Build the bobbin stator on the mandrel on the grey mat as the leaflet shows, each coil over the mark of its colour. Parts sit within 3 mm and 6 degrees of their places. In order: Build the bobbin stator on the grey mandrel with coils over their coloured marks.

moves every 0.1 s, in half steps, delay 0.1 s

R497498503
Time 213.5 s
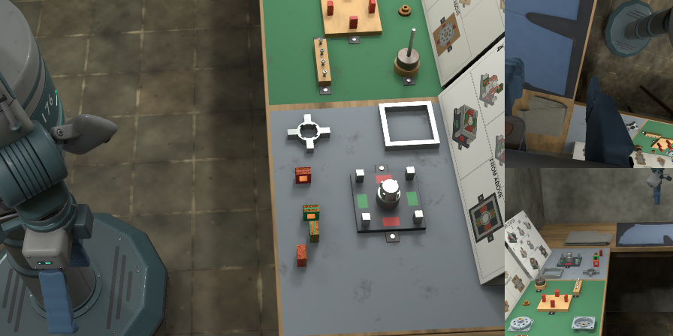C556 R432729364500600499501501600090e397591415

B505500500
B517500500
R501498502 B530500500
B535500500
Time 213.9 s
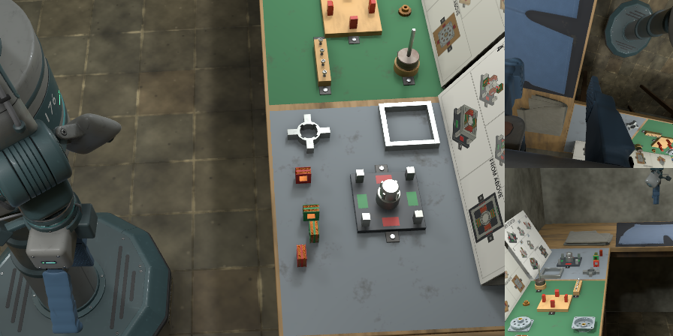C556 R437728364500600500501500600090e403591415

B527500500
hold
hold
hold
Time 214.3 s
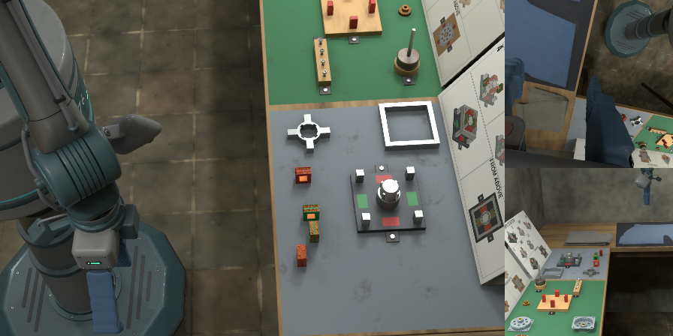C556 R445729364500600500501500600090e410591415

hold
hold
hold
hold
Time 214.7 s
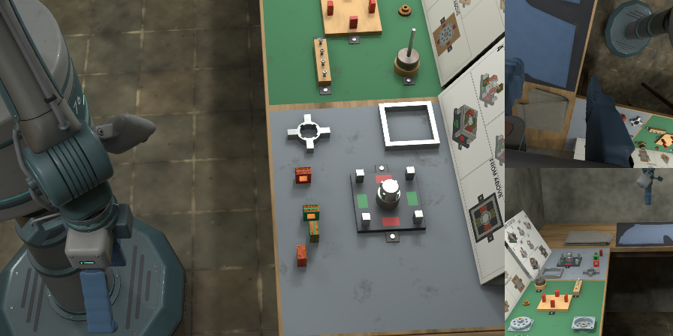C556 R445729364500600500501500600090e410591415

hold
hold
hold
Re498508504
R500496503e494512508
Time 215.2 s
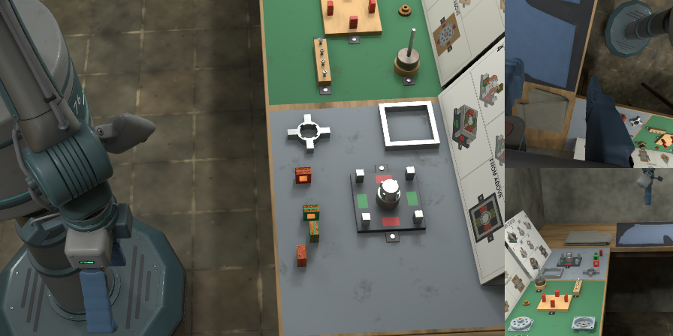C556 R445729364500600500501500600090e410592415

Re492516512
Re491516513
Re489520515
Re487524516
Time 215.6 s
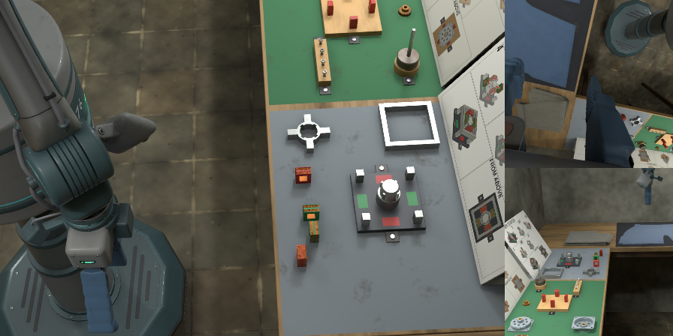C556 R445728364500600500501500600090e408595418

Re487528519
Re486530520
Re486532520
Re486532520
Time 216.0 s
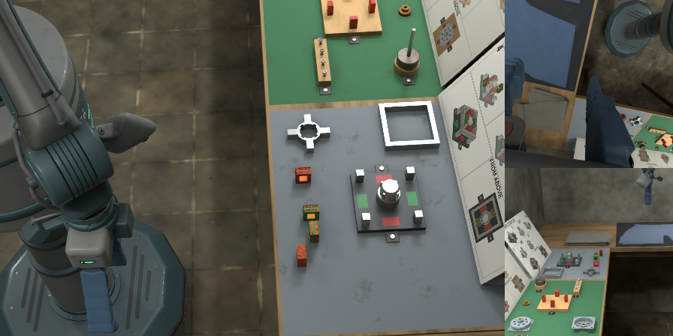C556 R445729364500600499501501600090e405600423

Re487534519
Re487534519
Re487536519
Re487536519
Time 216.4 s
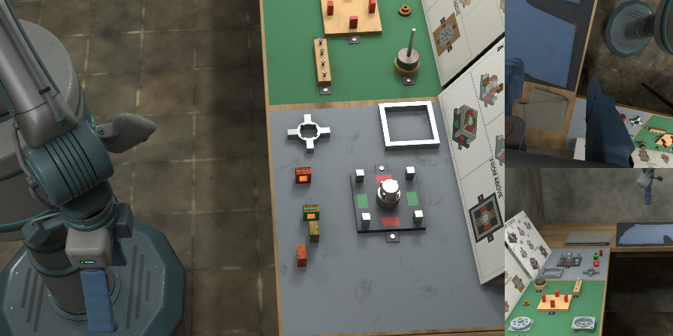C556 R445729364500600499501501600090e402607427

Re487538516
Re487538516
R498498501e491536513
Re494530511
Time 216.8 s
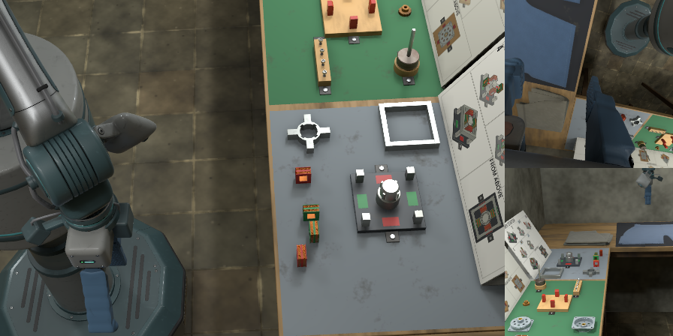C556 R445728364500600499501501600090e399614431

Re494524508
Re497520505
R497500503
Re498510501
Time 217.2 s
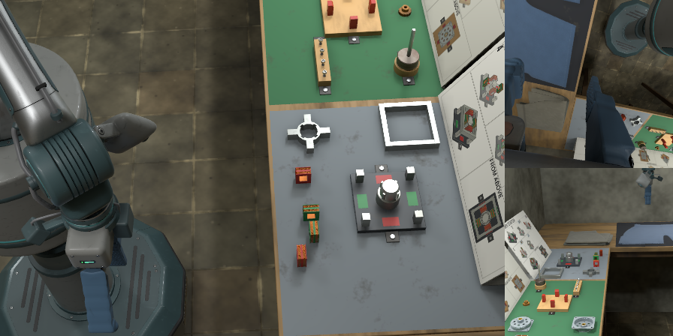C556 R445728364500600499501501600090e398618433

hold
hold
hold
hold
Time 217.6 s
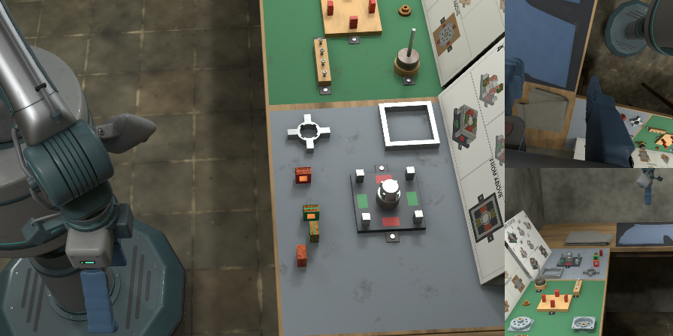C556 R445729364500600499501501600090e397618433

R506502516500498500473
R518508532499498498500
R534514558496494495500
R547520576494490490500
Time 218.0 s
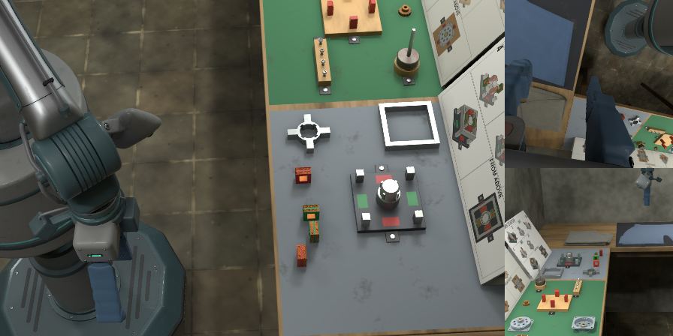C556 R448730369501600498499502600063e398618436

R553526589491484487500
R556530592490480482500
R556534592490478482500
R557534591490478482500
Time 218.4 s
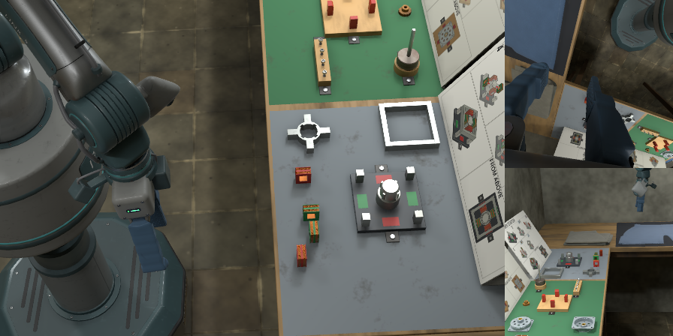C556 R458736385509599493489508599063e397616442

R559536592490478485500
R557536593491478487500
R556538592495478488500
R556538592496476490500
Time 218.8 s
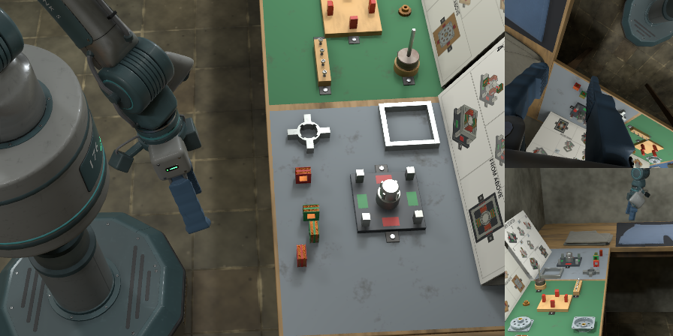C556 R472744405521597488473518595063e399616447

R556540592498476491500
R554542593499476493500
R554544593503478495500
R554544593506478498500
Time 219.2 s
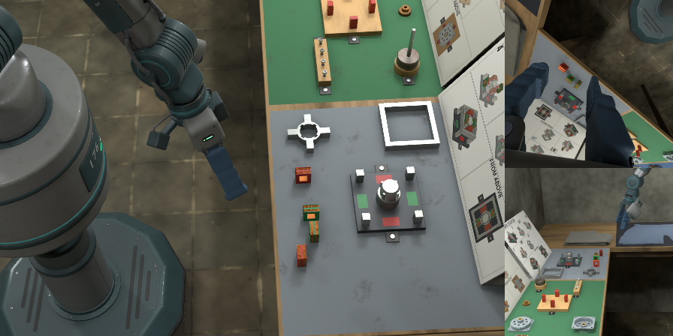C556 R483753423526596490460520589063e409618449

R554544593509476498500
R554544593510474499500
R553544595513474500500
R553544595515476503500
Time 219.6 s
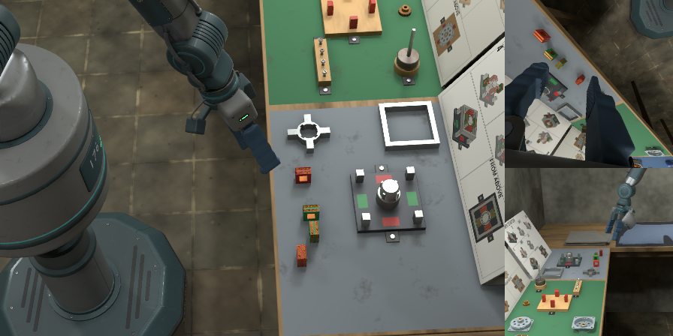C556 R494762441526596500445515582063e422623451

R553544595518476503500
R554544593518474503500
R554544593518476500500
R552544590518478500500
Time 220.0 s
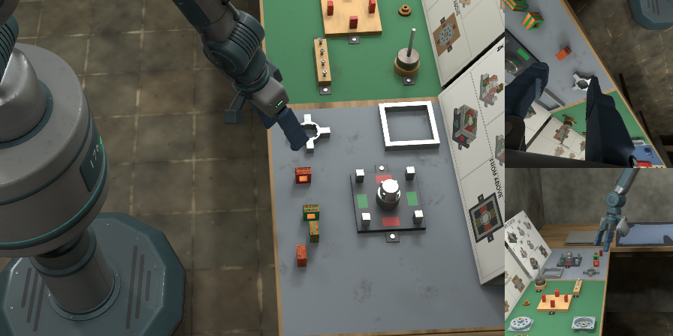C556 R505772460523596514432505573063e437631455

R544536578514486501500
R537528561508490501500
R524516540
R513508521503498497500
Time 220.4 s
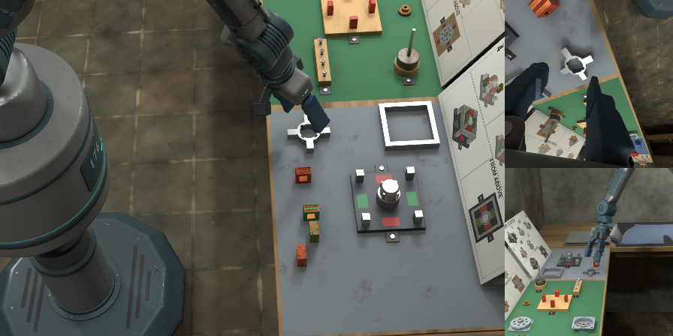C556 R513779472520596522427500568063e446638459

R505502509
hold
hold
hold
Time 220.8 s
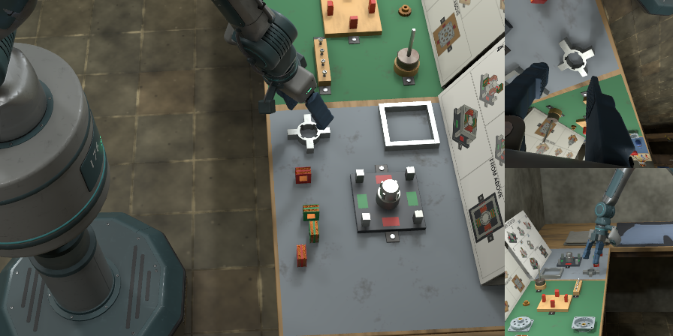C556 R513779474521595523427500568063e446639459

hold
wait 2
R497496500
hold
R497496500
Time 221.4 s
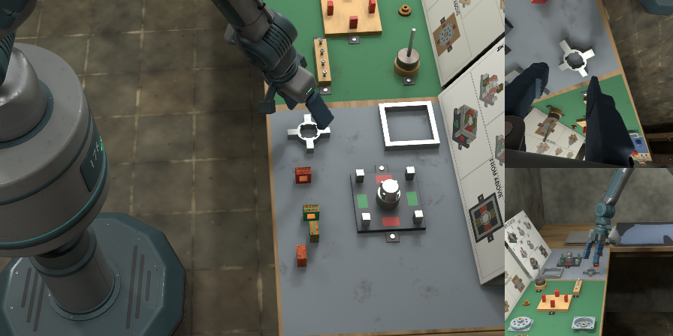C556 R513779474521595523427500568063e446638459

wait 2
R499508496
R499518493498502501500
R499534490
R500540494497502500500
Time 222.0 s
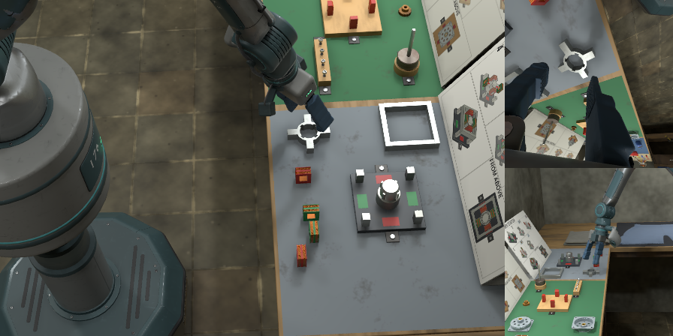C556 R514781473521595522427500569063e449641459

R497544497
R497538500
R497532500
R499526498
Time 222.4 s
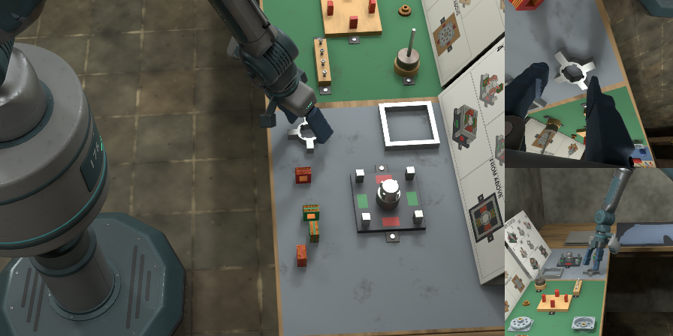C556 R514790472521596521427501569063e454646459

R500516497
R502508496
R502502496
hold
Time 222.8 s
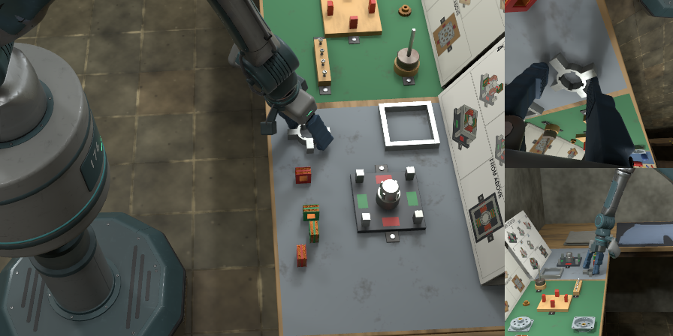C556 R514793471521596521427501569063e456648459

hold
R498498501500500500460
R498498501500500500460
R497498500500500500460
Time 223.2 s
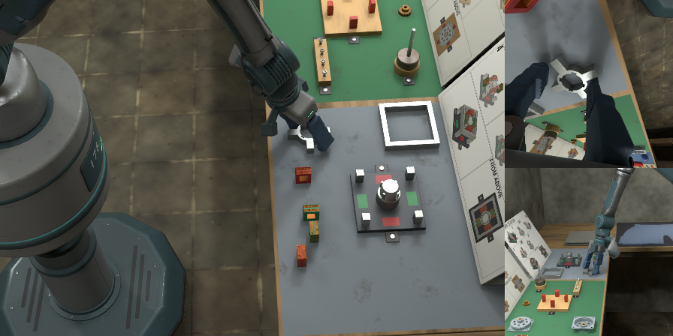C556 R514794471521596521428501569053e456648459

R499498498500500500460
R497498500500500500490
R497498500502500499490
R497498500502500499490
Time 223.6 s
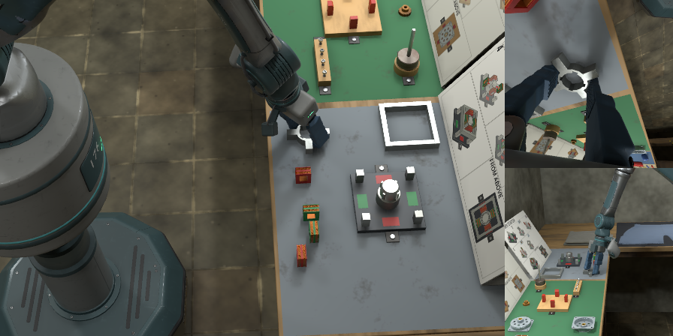C556 R514794471521596521428500569049e456648458

hold
hold
R498498501500500500500
hold
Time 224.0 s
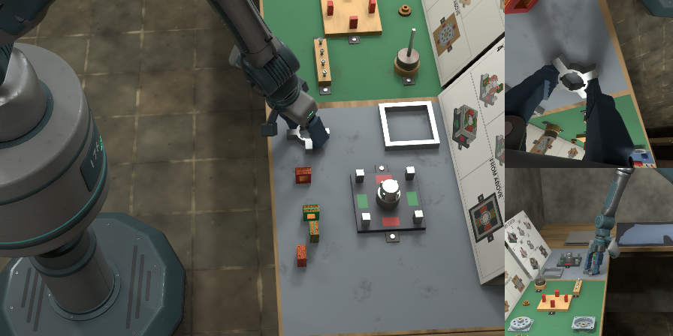C556 R514793471521595521427500569049e456648458

hold
R500490500
R500482497
R508462488497500497500
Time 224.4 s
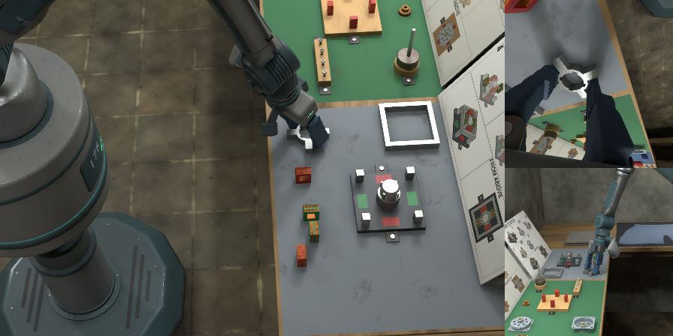C556 R514793471521595522427500569049e455647458

R517448474492500497500
R537436454486502493500
R554438437481504490500
R565446425481504490500
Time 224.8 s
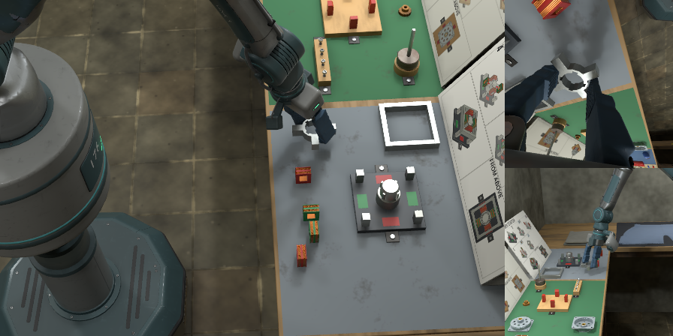C556 R520783465524596516428507569049e450642457

R568456423486502493500
R568468420
R568476420503500500500
R569488421512498505500
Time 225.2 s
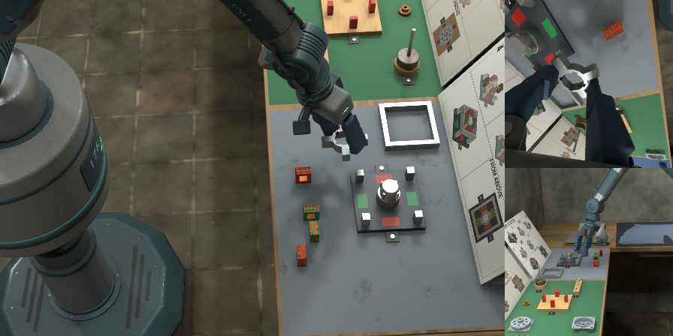C556 R533775449527596508429514569049e452645450

R568494425518498508500
R558504436517498507500
R545508451513498502500
R526508472
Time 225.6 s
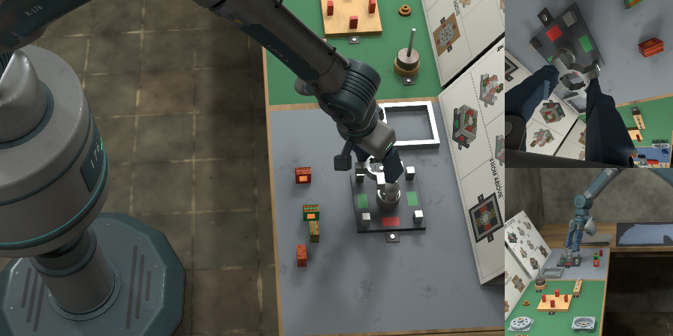C556 R546776435520596520428501569049e460656439

R514504485502500499500
hold
hold
hold
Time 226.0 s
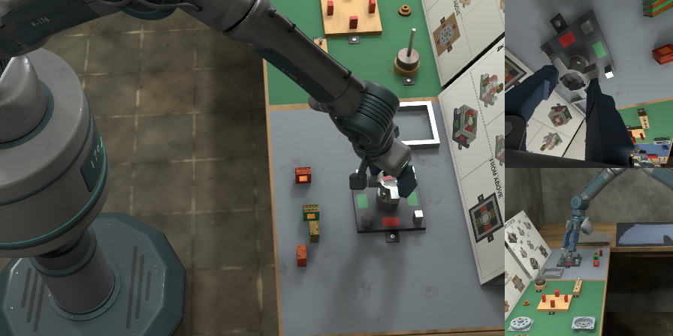C556 R549777432521595522427500569049e461659438

R498496501
R498498501
R497500500499498498500
R494504500499496498500
R496506501
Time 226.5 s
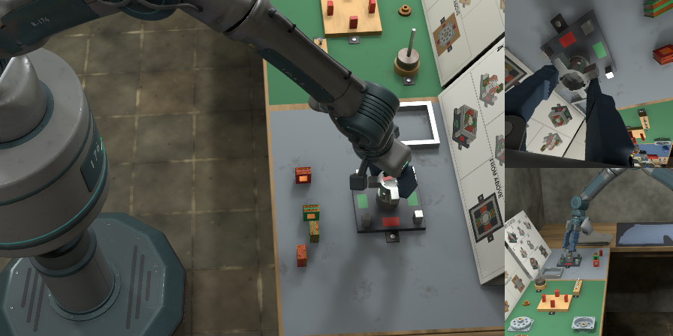C556 R549778432521595521427501568049e461659438

R496508501500498500500
R498512501
R498514501
R498516501
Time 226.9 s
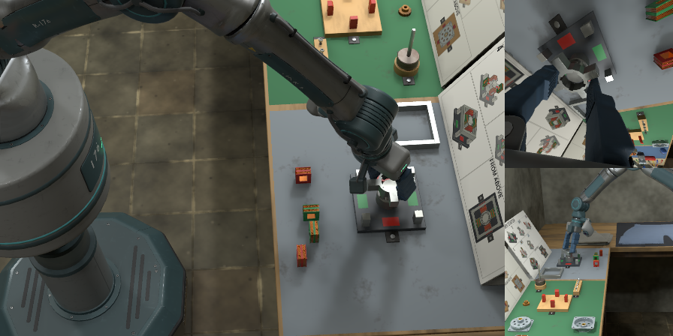C556 R549780432520595522426500567049e463661437

R498516501
R497514503
R497510503
hold
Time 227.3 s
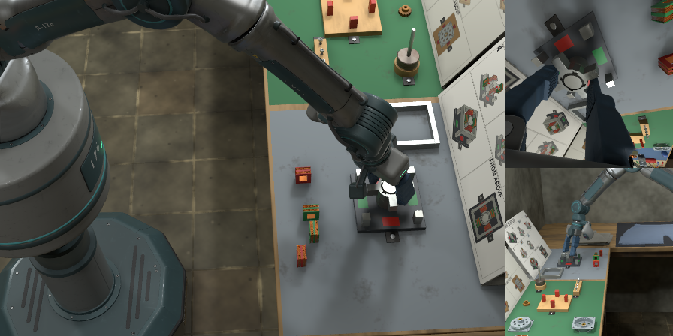C556 R549784432520595522426501567049e464663437

hold
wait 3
R498498501500500500510
hold
hold
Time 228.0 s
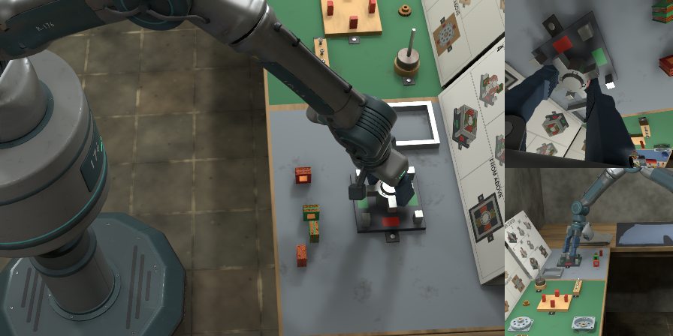C556 R549784432520596522426500567052e464663437

hold
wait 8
R494496505
R491496508
R492490507
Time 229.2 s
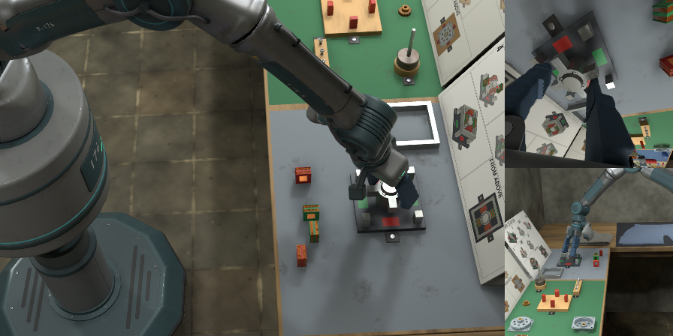C556 R549784432520595522426500567059e463662437

R494484502
R488466492497502500500
R476452481496508501482
R463456469492520499500
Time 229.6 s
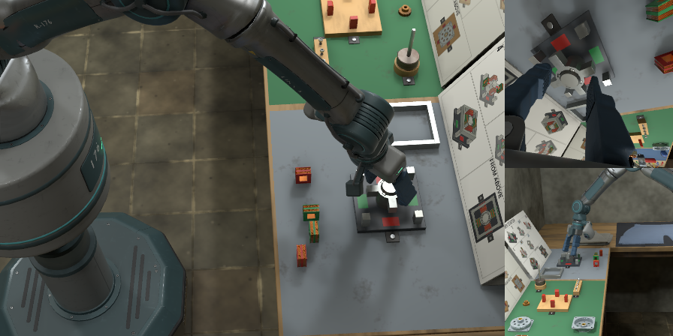C556 R547780432521596520427501568059e460657438

R452476462487530498500
R448492458485536497500
R448496455486538496500
R445498455490538498500
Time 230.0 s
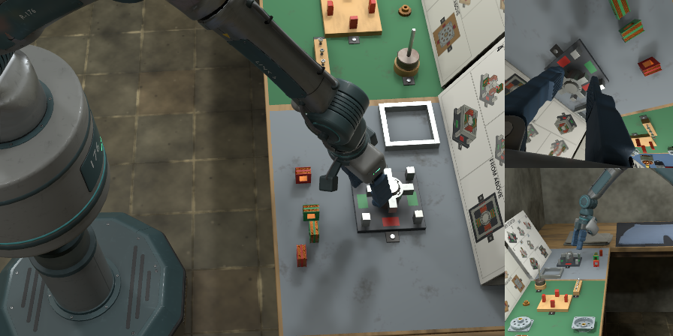C556 R538776424525596508442508581041e453648438

R441502453493540498500
R441504453499540498500
R442506455503540500500
R441508456508538503500
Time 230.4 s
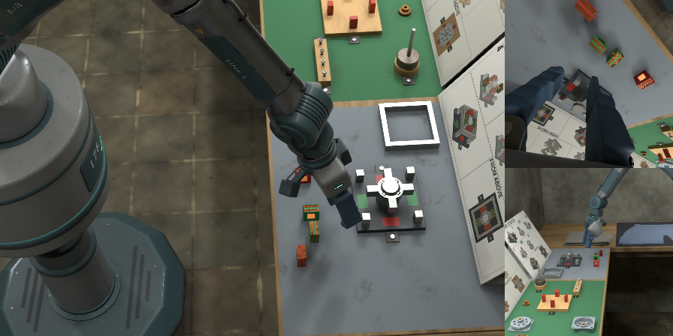C556 R527777414528596498467512594041e448644436

R442510458511538504500
R443514459511534504500
R449516465511528504500
R462514475508516503500
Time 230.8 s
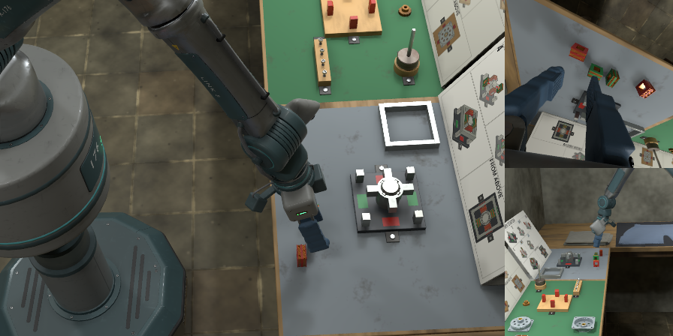C556 R516780406525597498491504600041e445643430

R477508486504508502500
hold
R496500501
hold
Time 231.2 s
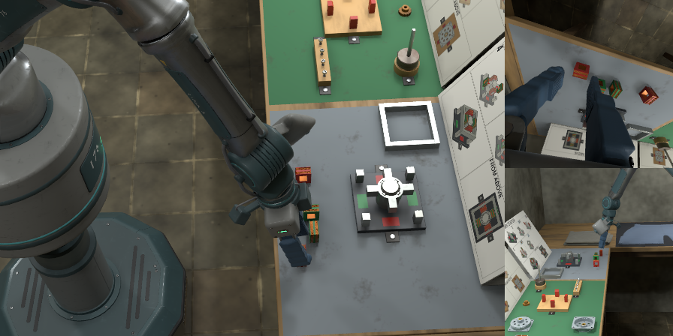C556 R512782403524597500497501600041e444643428

hold
R498496501
R497502503
R497510503
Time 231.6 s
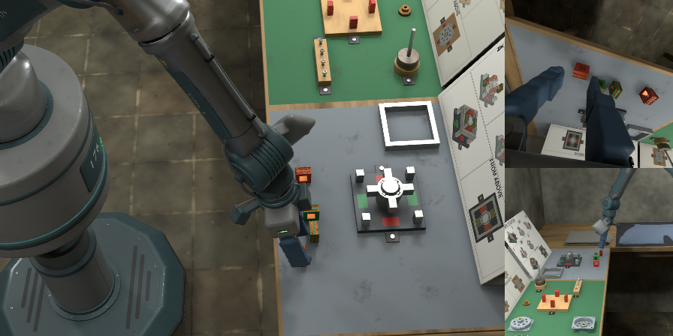C556 R512782403524597500497501600041e444643428

R497524503
R498534501
R498538501
R498532501
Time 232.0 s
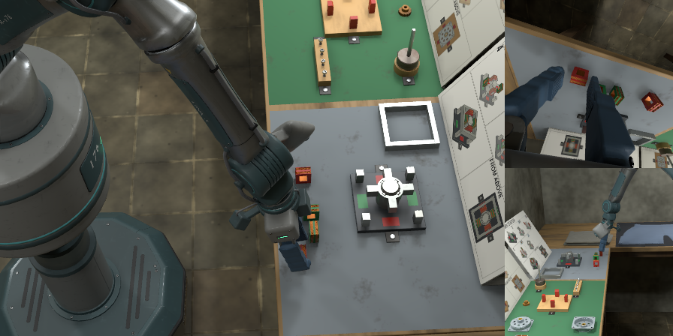C556 R512789403524597500497501600041e448647426

R497522500
R497512497
R499506496
hold
